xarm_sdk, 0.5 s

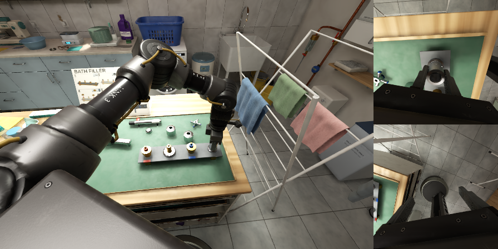R 340 -300 326, 0 0 -100, -42 -91 0, 110. L 548 91 90, 0 1 -100, -97 -25 0, 37. Base. Camera 123 33 649, 63 29 -72, 42 -91 0
right.set_servo_cartesian([339.9, -299.8, 325.9, 179.9, 0.2, -25.1])
right.set_gripper_position(850)
left.set_servo_cartesian([548.1, 91.0, 90.5, 179.9, 0.3, -75.6])
left.set_gripper_position(287)
base.move(0.0, 0.0, 0.0)

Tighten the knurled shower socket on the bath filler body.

right.set_servo_cartesian([340.2, -299.7, 325.9, 179.9, 0.2, -25.1])
left.set_servo_cartesian([547.1, 91.4, 90.2, 179.5, -0.1, -117.3])
left.set_gripper_position(213)
